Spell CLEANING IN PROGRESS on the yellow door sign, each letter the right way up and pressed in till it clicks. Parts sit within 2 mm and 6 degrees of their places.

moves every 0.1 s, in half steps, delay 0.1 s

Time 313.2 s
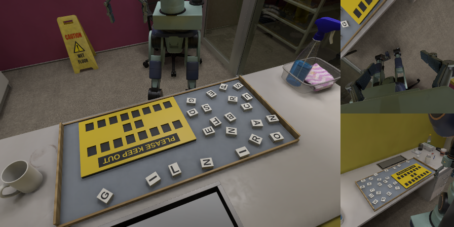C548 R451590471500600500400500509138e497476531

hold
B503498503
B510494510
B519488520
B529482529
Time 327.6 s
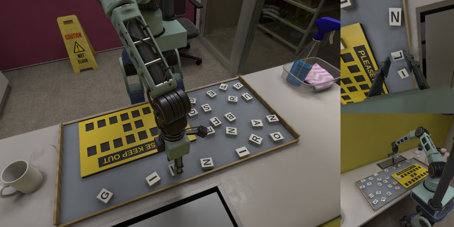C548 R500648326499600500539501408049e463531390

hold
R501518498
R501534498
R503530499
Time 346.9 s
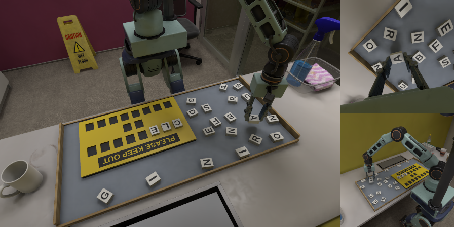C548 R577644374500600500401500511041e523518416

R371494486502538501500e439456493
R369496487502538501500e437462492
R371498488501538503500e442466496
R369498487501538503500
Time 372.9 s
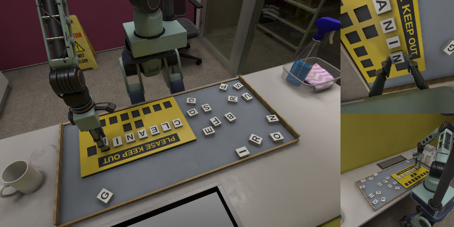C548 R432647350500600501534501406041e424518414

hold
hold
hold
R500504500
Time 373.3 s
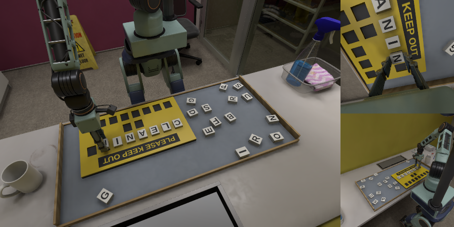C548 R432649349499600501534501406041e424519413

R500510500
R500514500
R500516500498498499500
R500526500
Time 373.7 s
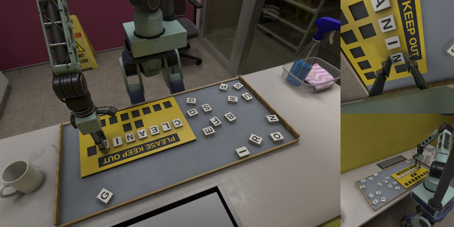C548 R432651349499600501534501406041e424520412

R500534500500500500500
R502538501
hold
R500520500
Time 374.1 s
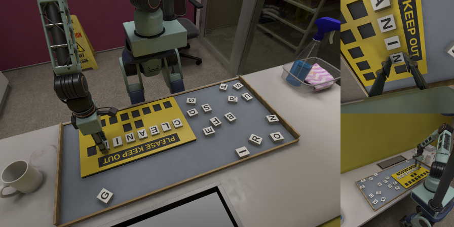C548 R432652349499600500534500406041e424521411

R500502500
R502498501
hold
hold
R500498500500500500510
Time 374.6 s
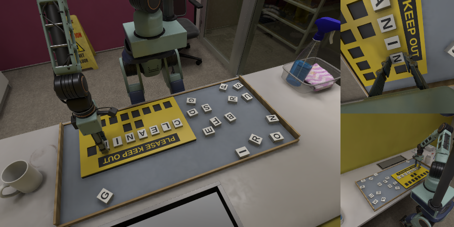C548 R432652349499600500534500406041e424520412

R500498500500500500508
hold
hold
R500490500
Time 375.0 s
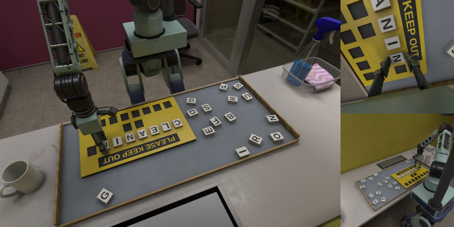C548 R432651349499600500534500406049e424520412

R500476500
R508466507500498500500
R526462518500492500500e505472521
R548470532500482500500
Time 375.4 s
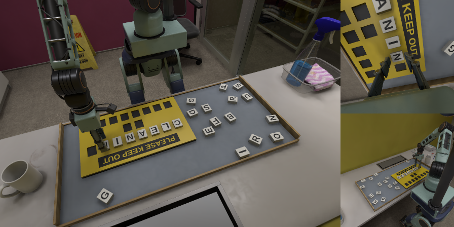C548 R434646351499600500536500407049e425515415

R570480548500474500500
R593488561500468500500
R607494570502464501500
R611496575503462499500
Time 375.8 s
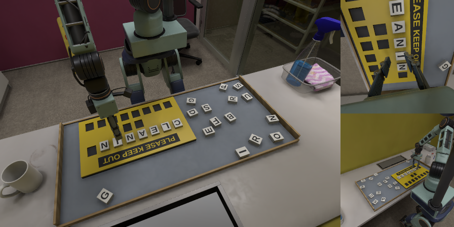C548 R450642362499600500554500416049e433506419

R611498575503462499500
R611498575501462498500
R613500576501462498500
R612500578502462501500e558482493
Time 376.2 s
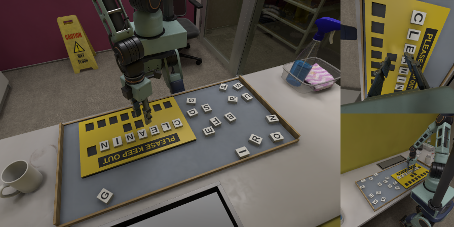C548 R475641379499600500576500435049e446499419

R611502575502462501500e562488488
R613502576501462498500
R611502575501462498500
R606506573503464499500
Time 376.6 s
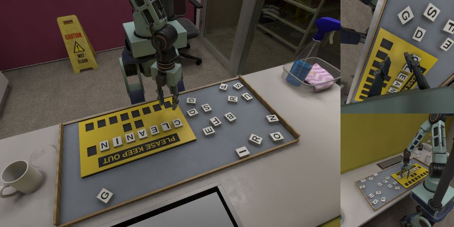C548 R496642394498600499590501457049e458496418

R592510564503468499500
R574518549503474499500
R547530534501484498500
R526534518501492498500
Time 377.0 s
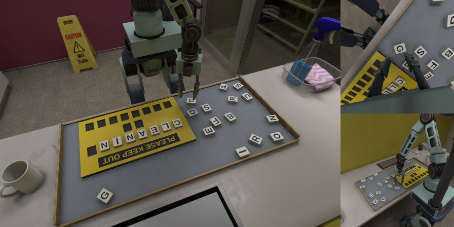C548 R516644408498600500598502480049e474498414

R510526508
R500512500
R498504499
hold
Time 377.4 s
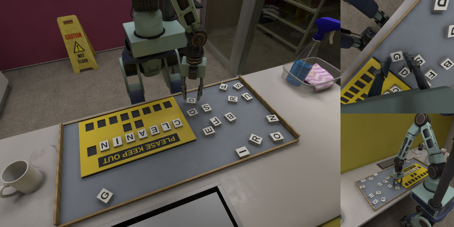C548 R519649410499600500599501484049e480501411

hold
R500514500
R500528500e513520481
R500524500e512518483
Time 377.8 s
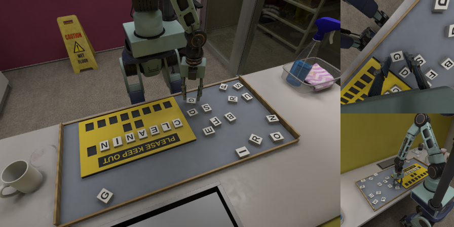C548 R519652410499600500599501484049e482503409

R498512499
R500504500
hold
hold
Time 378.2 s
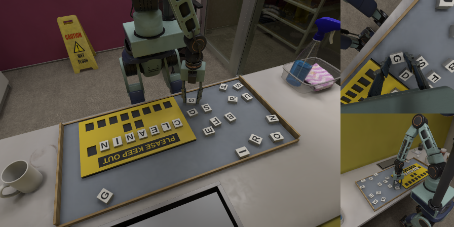C548 R519654410499600500599501484049e483504408

R500500500500500500481
hold
hold
hold
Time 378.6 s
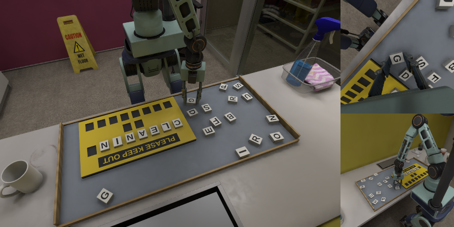C548 R519654410499600500599501484042e483504408

hold
hold
R500480500
R496458499
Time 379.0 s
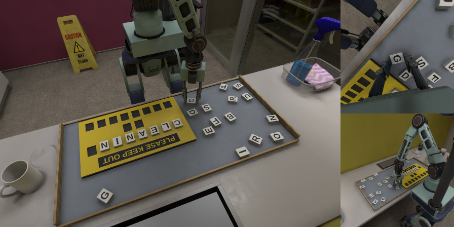C548 R519654410499600500599501484041e483504408

R482452490500504500500
R466462475500510500500
R442474460500518500500
R419482446500526500500
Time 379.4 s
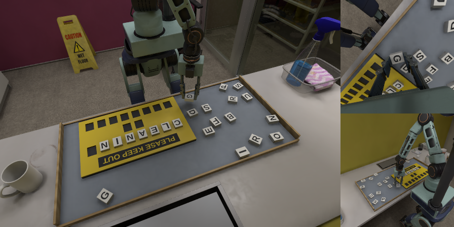C548 R515645408499600499598501480041e474498414

R400490435500530500500
R391494430500532500500
R387498428500534500500
R387498428499534502500
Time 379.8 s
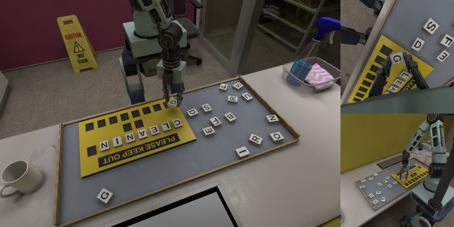C548 R495642394500600500591500459041e456497417

R388498426499534502500
R388500426499534502500
R388500426497534501500e439526506
R391500430497534501500e443528505
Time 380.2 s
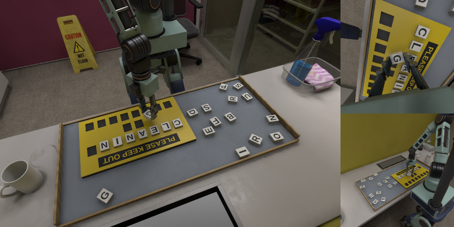C548 R468642376500600501576501435041e437502420

R387500428499534502500e449532501
R387502428499534502500e455536495
R387502428499534502500e458540492
R391502430499532502500
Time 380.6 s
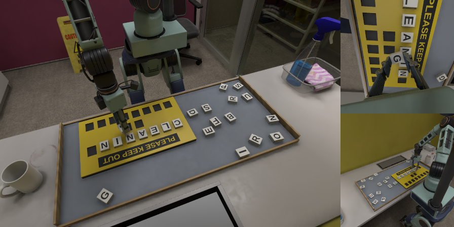C548 R447642362500600501559501419041e428508419

R399504437499530502500
R415510447497526501500
R441518462497518503500
R464524477499512502500
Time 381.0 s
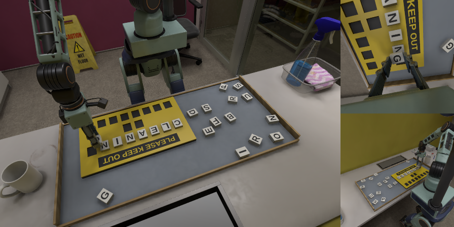C548 R425643348500600501539501408041e421518416

R485524488
R499520496
R502512501
R502504501
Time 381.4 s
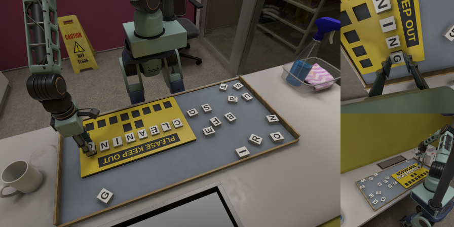C548 R420648345500600501534501406041e419524413

hold
hold
R500506500
R500512500
R500514500
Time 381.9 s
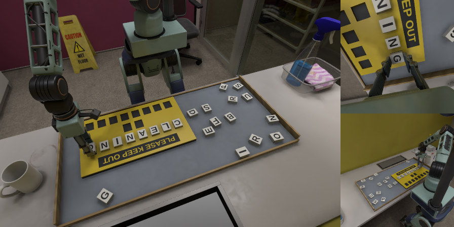C548 R421649345500600501534501406041e419524413

R500518500
R502528501
R502536501
R502540501500500500500
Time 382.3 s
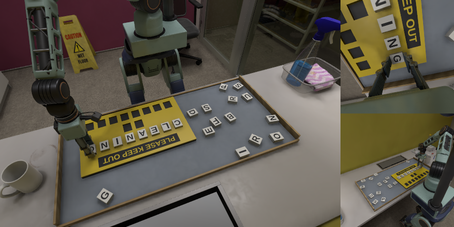C548 R420652345500600501534501406041e419526412

hold
R502522501
R502504501
R502500501
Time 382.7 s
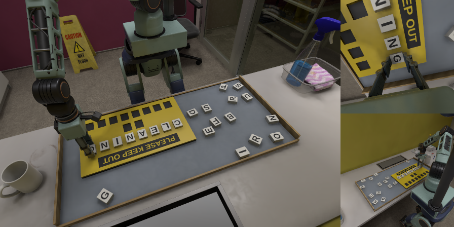C548 R420652345499600500534500406041e419525412

R502498501
hold
hold
R502498501500500500510
R502498501500500500508
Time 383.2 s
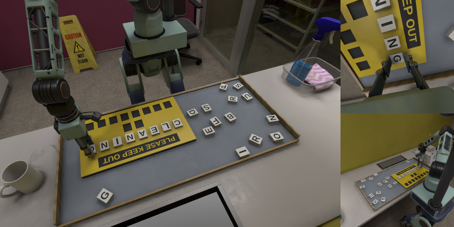C548 R420652345499600500534500406041e419525412

hold
hold
R498492499
R498476499
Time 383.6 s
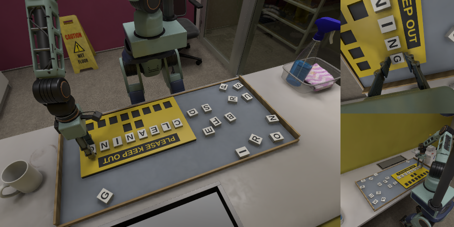C548 R421651345499600500534500406049e419525412

R509464499500504500500
R528460499500510500500
R556468499500516500500
R584478498500526500500e540472489
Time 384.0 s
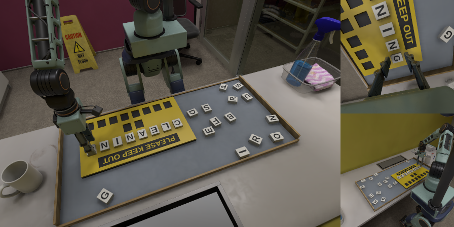C548 R427643345499600500528500404049e424518414

R605488497502534501500
R618492495503538499500
R627496494501540498500
R628498497500540500500
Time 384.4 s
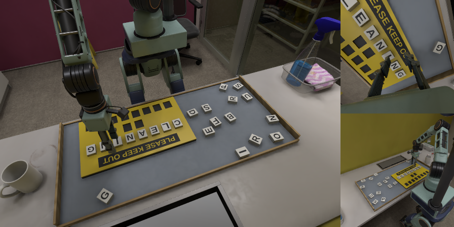C548 R449641344500600501504501400049e433514410

R627500496500540500500
R627500496500540500500
R627500496501540498500
R627500496501542498500
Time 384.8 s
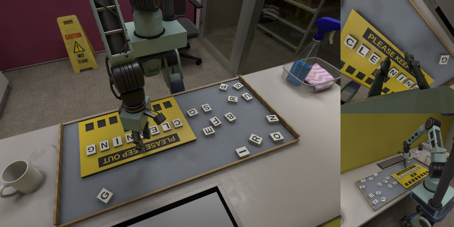C548 R480641344499600500470500405049e456511403

R627500496500542500500
R629500495500540500500
R628500497500540500500e579516488
R627500496498542499500
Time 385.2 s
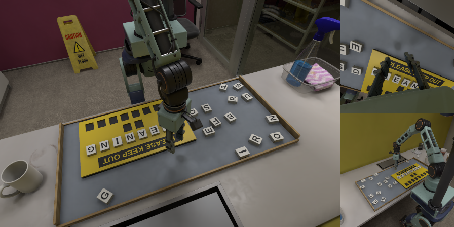C548 R508641343499600501442500419049e475514400

R625500495498542499500
R628502497501540498500
R625504495501540498500
R625504495498540499500
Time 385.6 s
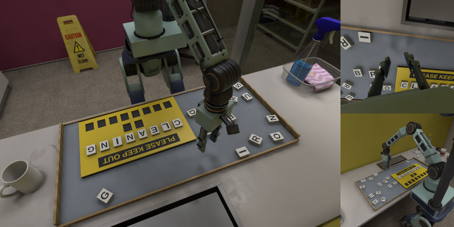C548 R536641343500600501419500441049e493520398

R618506495498538499500
R608508496498534499500
R582518497500528500500
R554530498500518500500
